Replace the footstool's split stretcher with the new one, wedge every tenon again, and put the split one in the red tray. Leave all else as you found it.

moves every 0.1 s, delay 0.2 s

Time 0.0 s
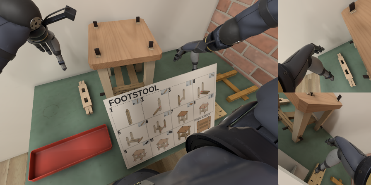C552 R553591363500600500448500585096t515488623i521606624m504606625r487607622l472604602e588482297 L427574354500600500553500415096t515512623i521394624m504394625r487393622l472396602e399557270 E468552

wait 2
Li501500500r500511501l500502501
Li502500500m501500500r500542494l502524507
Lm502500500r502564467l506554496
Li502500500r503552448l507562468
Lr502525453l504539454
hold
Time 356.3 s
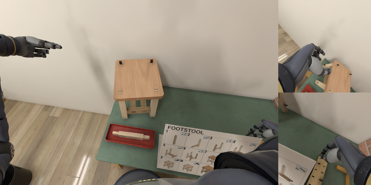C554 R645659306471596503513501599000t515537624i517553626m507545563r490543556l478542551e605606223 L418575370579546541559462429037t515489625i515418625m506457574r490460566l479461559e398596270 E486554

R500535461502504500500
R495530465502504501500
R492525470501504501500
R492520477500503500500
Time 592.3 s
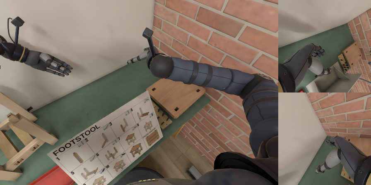C554 R502590373432554549563509577096t515488623i521606624m504606625r488607621l472602603e593578319 L423595358586546479517434427054t515488624i521419625m504419625r487418622l472416609e386579269 E486554

B498500438
B499500445
R499500499 B499500452
R498500500 L499500500 B499500459
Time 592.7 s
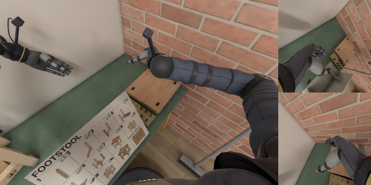C554 R502590373432554549563509577096t515488623i521606624m504606625r488607621l472602603e593578318 L423595358586546479517434427054t515488624i521419625m504419625r487418622l472416609e386579270 E486554

L498500499 B499500467
B499500475
B499500483
R498499499 L499500499 B500500491
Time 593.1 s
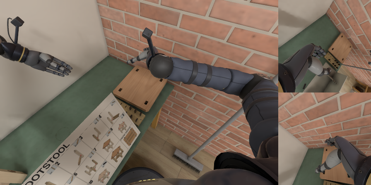C554 R501590373432554549563509577096t515488623i521606624m504606625r488607621l472603603e594578317 L422595358586546479518434427054t515488624i521419625m504419625r487418622l472416609e387579271 E486554

R498500499500499500500 B501500493
R499500500 B502500483
R501500501500500500500 L500500501 B504500466
R503500501 L503499501 B505500451
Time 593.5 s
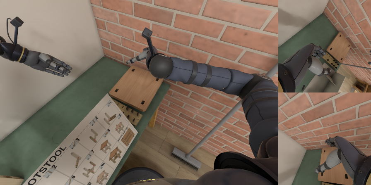C554 R501590373432554549563509577096t515488623i521606624m504606625r488607621l472603603e595578317 L422595357586546479517434427054t515488624i521419625m504419625r487418622l472416609e387580271 E486554

R504501501 L504499502 B506500440
L503500501 B507500433
B508500429
B508500430
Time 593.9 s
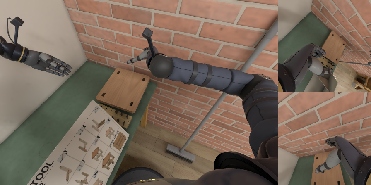C554 R502590373432554549563509577096t515488623i521606624m504606625r488607621l472603603e593578318 L422595358586546479517434427054t515488624i521419625m504419625r487418622l472416609e386579268 E486554

L500500500 B507500436
B506500446
B505500458
R499499499 L498499498 B503500473
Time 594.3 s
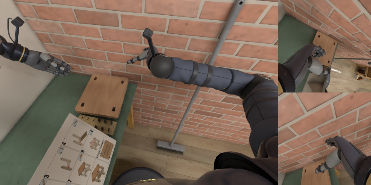C554 R502590373432554549563509577096t515488623i521606624m504606625r488607621l472603603e593578317 L423595358586546479517434427054t515488624i521419625m504419625r487418622l472416609e386579269 E486554

R498499499
R497499499 L497500498
hold
hold
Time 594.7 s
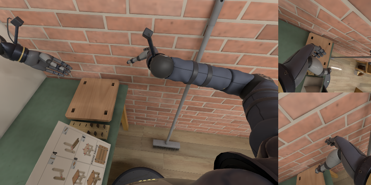C554 R501590373432554549563509577096t515488623i521606624m504606625r488607621l472603603e595578316 L422595358586546479518434427054t515488624i521419625m504419625r487418622l472416609e387579272 E486554

hold
hold
hold
hold
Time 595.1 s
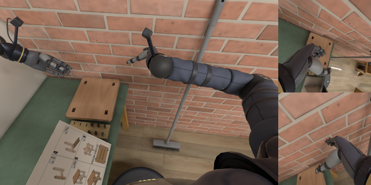C554 R501590373432554549563509577096t515488623i521606624m504606625r488607621l472603603e595578316 L422595357586546479517434427054t515488624i521419625m504419625r487418622l472416609e387579272 E486554

hold
hold
hold
hold
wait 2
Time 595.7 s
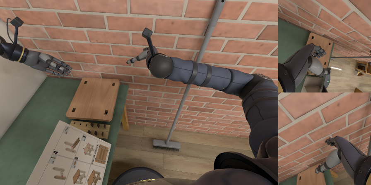C554 R501590373432554549563509577096t515488623i521606624m504606625r488607621l472603603e595578316 L422595357586546479518434427054t515488624i521419625m504419625r487418622l472416609e387579272 E486554

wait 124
R491509499499505501500t500512502i500489502m500494500r500494500l500495503 L495512503499496502500t500502500i500498500m500498500r500498500l500498500
R481520499497509502500t500518502i500483502m500488500r500488500l500490505 L491525507498491504500
R472528499494512501500t500517501m500488500r500488500l500490505 L487536509496488505500l500499500
R468531500491513501500t500512500i500489500m500488500r500488500l500489504e452518509 L484542510495487507500
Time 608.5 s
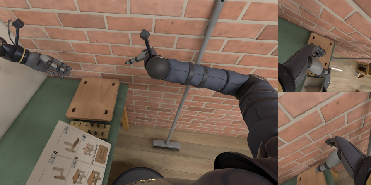C554 R499593373434554551566511574094t515493624i521600625m504603625r488604622l472600605e592580317 L421598359586548482522434428056t515489624i521418625m504418625r487417622l472415609e387580272 E486554

R467534501488512501500t500505500i500497500m500488500r500488500l501495502e451515507 L484546510494487509500
R468535502486510501500t500504500i500497500m500494500r500495500l501495501e453514503 L484547510493486510500
R472535501485508501500i500497500m500495500r500495500l500497500e458512500 L484548510494485510500
R475535500484506501500m500497500r500497500e464510498 L484548510495484509500
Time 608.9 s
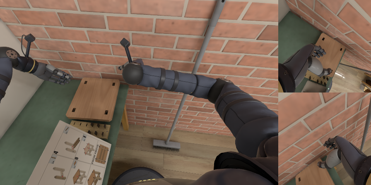C554 R486607373442561554578522559064t515508624i521587626m504587625r488587622l472589609e574588320 L415617363583556493542432440058t515490624i521417625m504417625r487417622l472414609e389583271 E486554

R478537499483505501500t500501500i500501500m500499500e469509496 L485548510495484509500
R481538498483505502500t500507500i500498500m500498500e473509495 L487547509496484508500
R484538497483504504500t500501500i500499500m500499500e478509493 L492542508496486506500
R486539495483504505500t500504500i500497500m500498500e481510492 L495537506495488504500
